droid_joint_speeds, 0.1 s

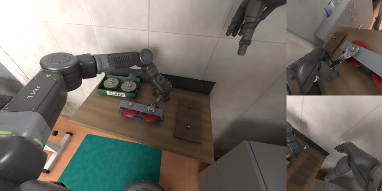R joints 116 37 -74 99 -99 101 -120, 472 -161 1264, 0 0 -100, 100 0 0, 96, tips 15 -12 123, 21 106 124, 4 106 125, -13 107 122, -28 104 102. L joints 88 24 -99 68 129 -65 -82, 505 24 935, 5 -4 -100, 40 92 -2, 6, tips 18 -31 108, 18 -59 107, 6 -45 63, -10 -43 56, -22 -42 51. Torso joints 321. Base. Head 14 46. Camera 82 -2 1414, 66 18 -73, 24 -97 -2

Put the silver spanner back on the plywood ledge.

[0.00, -0.01, 0.00, -0.01, 0.00, 0.00, 0.00, 0.00, 0.000, 0.000, 0.000, 0.000, 0.000, 0.000, 0.000, 0.000, 0.000, 0.000, 0.000, 0.000, 0.000, 0.000, 0.000, -0.01, -0.04, 0.02, -0.12, 0.02, -0.06, -0.05, 1.00, 0.000, 0.000, 0.000, 0.000, 0.000, 0.000, 0.000, 0.000, 0.000, 0.000, 0.000, 0.000, 0.000, 0.000, 0.000, 0.000, 0.000, 0.000, 0.00, 0.00, 0.00]
